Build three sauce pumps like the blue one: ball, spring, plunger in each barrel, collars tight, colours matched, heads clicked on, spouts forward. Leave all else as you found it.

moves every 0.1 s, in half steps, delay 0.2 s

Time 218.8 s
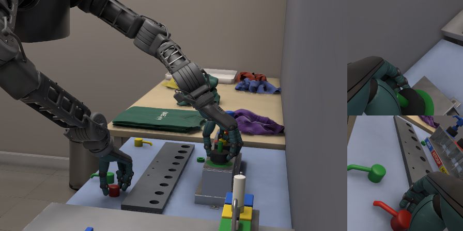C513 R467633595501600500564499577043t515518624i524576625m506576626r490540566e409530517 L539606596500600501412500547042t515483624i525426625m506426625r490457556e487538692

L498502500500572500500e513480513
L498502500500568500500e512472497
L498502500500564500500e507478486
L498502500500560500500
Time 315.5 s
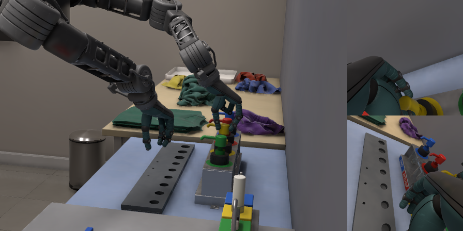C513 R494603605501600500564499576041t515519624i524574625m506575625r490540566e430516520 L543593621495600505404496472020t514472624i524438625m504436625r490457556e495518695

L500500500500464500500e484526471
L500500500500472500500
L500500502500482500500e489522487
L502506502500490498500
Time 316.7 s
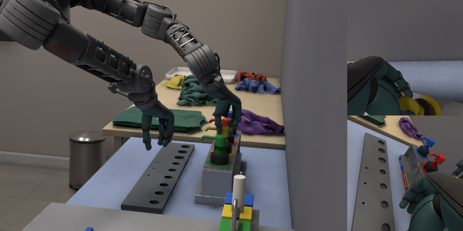C513 R494603605501600500565499576041t515519624i524574625m506575625r490540566e430516520 L544595621494600503419497442020t514472624i524438625m504436625r490457556e490525687

hold
L494512504t502480494i499508497m500509497
L496502502500502500500t499500500i501500500m499500500
L498502500t500502500i500498500m499498500
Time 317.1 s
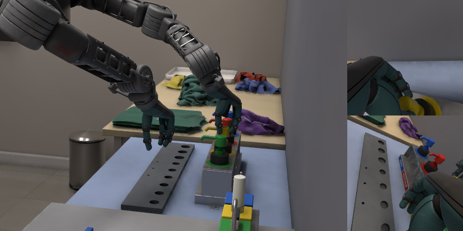C513 R494603605501600500565499576041t515519624i524574625m506575625r490540566e430516520 L544595621494600503419496442020t515472624i524438625m506436625r490457556e490525687

L500500500t500503500i500496500m499496500
L500488500t500509499i500489500m500490500r500501503
L500474502i500490500m501489500r500501505
L500464502500506500500t500504499m501495500r500501505
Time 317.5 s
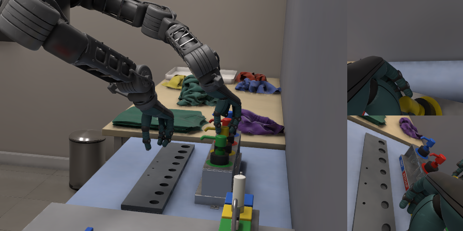C513 R494603605501600500564499576041t515519624i524574625m506575625r490540566e430516520 L544595621494600503418497442026t514475625i524436625m505434625r490457556e490525687

L498460504500514500500t501500500m501499500r500501506
L491466511500524500500r500501505
L484478521498532500500r500501504
L478488528498536498500
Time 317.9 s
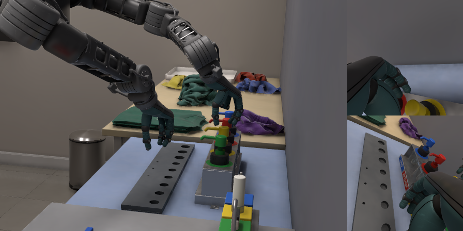C513 R494603605501600500564499576041t515519624i524574625m506575625r490540566e430516520 L543588621494600503416497446042t514482624i524426625m506425625r490459562e493522691

L476492530500538498500t500499500
L474496532500536500500
L473500534498536500500
L471504536498536500500
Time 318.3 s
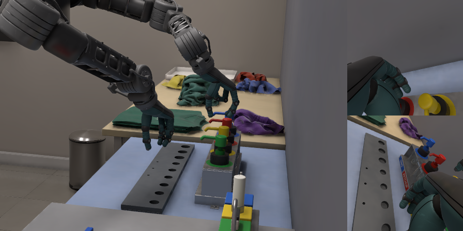C513 R494603605501600500564499576041t515519624i524574625m506575625r490540566e430516520 L539584627496600504405498469041t515481624i524426625m506425625r490460566e496521705

L469506538500536500500
L469506538500536500500e497486568
L471506538498536500500
L471508538498536500500
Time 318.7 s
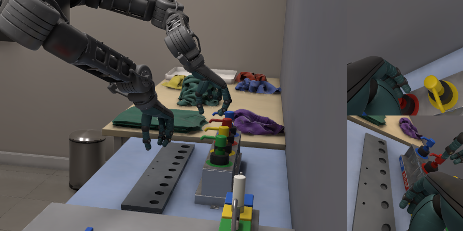C513 R494603605501600500564499576041t515519624i524574625m506575625r490540566e430516520 L533585634498600504400498496041t515481624i524426625m506425625r490460566e497520721

L469512540498536500500
L467514540498536500500
L467514540500536502500
L469512538500536502500
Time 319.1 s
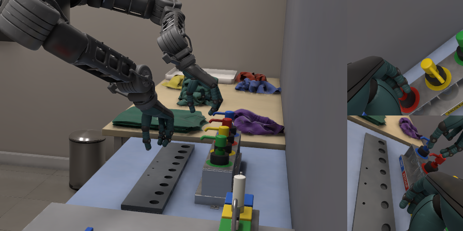C513 R494603605501600500564499576041t515519624i524574625m506575625r490540566e430516520 L526587644500600504403499526041t515481624i524426625m506425625r490460566e493518740

L469514538498536500500e476488560
L469516540498536500500e474486558
L469518540498536500500
L471518538498536500500
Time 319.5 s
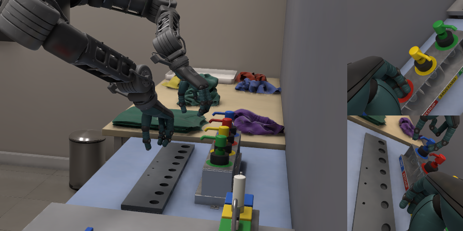C513 R494603605501600500564499576041t515519624i524574625m506575625r490540566e430516520 L519590652501600503414499551041t515481624i524426625m506425625r490460566e488515753

L471518536498536502500
L473520536498536502500
L473522534498536502500
L474526532500536500500
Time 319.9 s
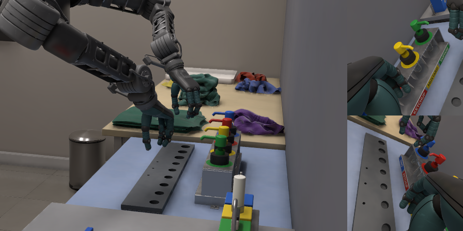C513 R494603605501600500565499576041t515519624i524574625m506575625r490540566e430516520 L513594660501600502431500572041t515481624i524426625m506425625r490460566e482514763

L476526530500536500500
L482526523500532502500
L489522517498526502500e502480502
L493520510500520502500
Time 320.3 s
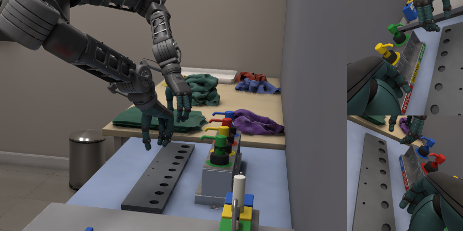C513 R494603605501600500565499576041t515519624i524574625m506575625r490540566e430516520 L508598666501600501450500586041t515481624i524426625m506425625r490460566e479512767

L496514506500514500500
L498510502500510500500
L500506502
hold
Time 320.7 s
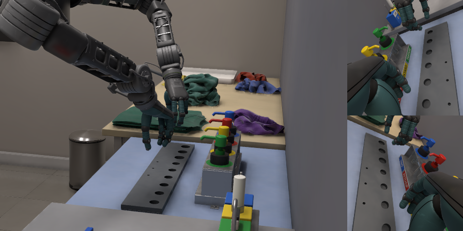C513 R494603605501600500564499576041t515519624i524574625m506575625r490540566e430516520 L506603669501600500465500594041t515481624i524426625m506425625r490460566e480508767

hold
hold
hold
hold
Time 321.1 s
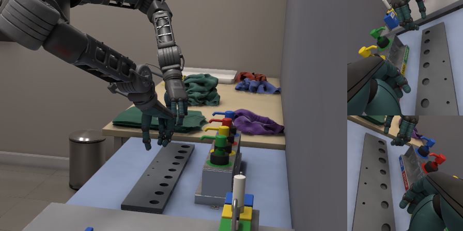C513 R494603605501600500565499576041t515519624i524574625m506575625r490540566e430516520 L506603669501600500466500594041t515481624i524426625m506425625r490460566e480508766

hold
hold
hold
hold
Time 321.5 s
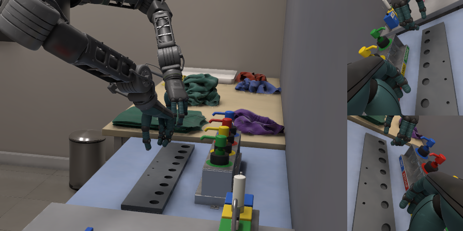C513 R494603605501600500565499576041t515519624i524574625m506575625r490540566e430516520 L506603669501600500466500594041t515481624i524426625m506425625r490460566e480508766

hold
hold
hold
hold
